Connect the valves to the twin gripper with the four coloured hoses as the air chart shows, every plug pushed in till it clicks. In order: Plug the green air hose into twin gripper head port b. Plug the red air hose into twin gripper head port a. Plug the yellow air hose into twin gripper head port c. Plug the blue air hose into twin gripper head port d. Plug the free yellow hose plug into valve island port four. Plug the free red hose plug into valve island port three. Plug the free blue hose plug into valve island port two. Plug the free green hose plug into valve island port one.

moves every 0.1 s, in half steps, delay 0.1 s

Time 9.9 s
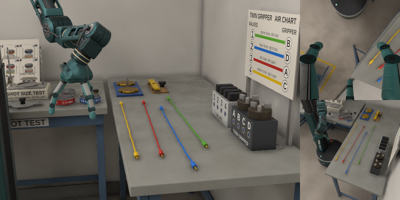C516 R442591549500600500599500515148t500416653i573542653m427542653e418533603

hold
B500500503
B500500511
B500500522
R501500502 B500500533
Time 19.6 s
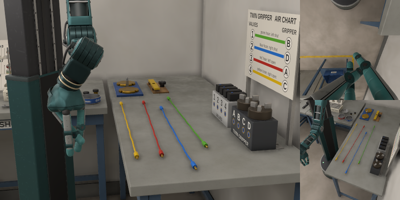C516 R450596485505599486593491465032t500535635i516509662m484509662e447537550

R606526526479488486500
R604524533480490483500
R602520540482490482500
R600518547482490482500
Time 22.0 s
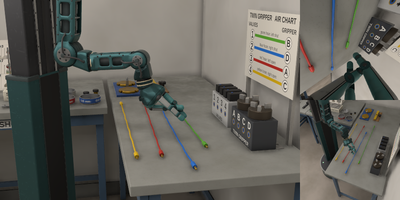C516 R523608579576560476558420484031t500535635i516509662m485509661e426554603

R497502509
hold
R500500500
hold
hold
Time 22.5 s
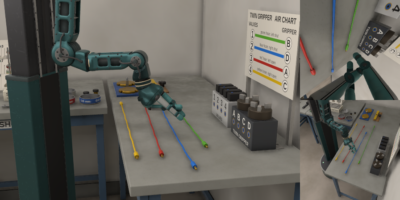C516 R522608581577560478558420483031t500535635i516509662m485509661e424554603

Re500506500
Re500514500
R500498500e498522501
Re498526501
Re500530500
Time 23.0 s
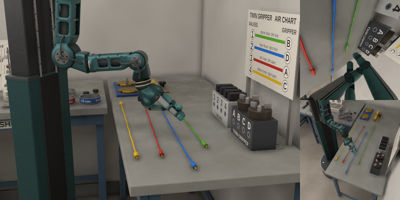C516 R522608581577560478558420483031t500535635i516509662m485509661e423557603

Re500536500
Re502540499
Re504542499
Re506544498
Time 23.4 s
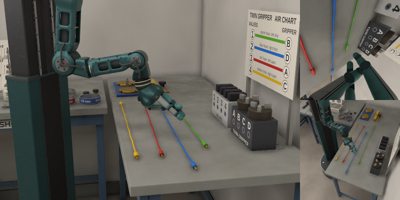C516 R522608581577560478558420483031t500535635i516509662m485509661e424564603

Re508544500
Re508544500
Re510544499
Re512544498
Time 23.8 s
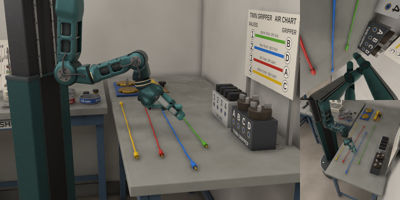C516 R522608581577560478558420483031t500535635i516509662m485509661e425573603

Re512540498
R500502500e512536498
Re510528499
Re508522500
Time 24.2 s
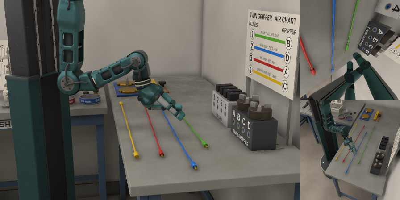C516 R522608581577560478558420483031t500535635i516509662m485509661e427581602

hold
hold
hold
hold
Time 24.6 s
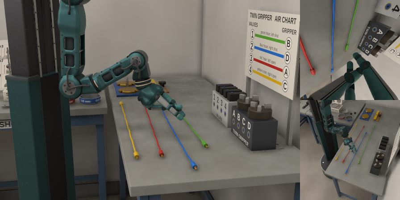C516 R522608581577560478558420483031t500535635i516509662m485509661e428584602

R502502501500506500500
R505504503500514500500
R511504503500524500500
R516506504500534500500
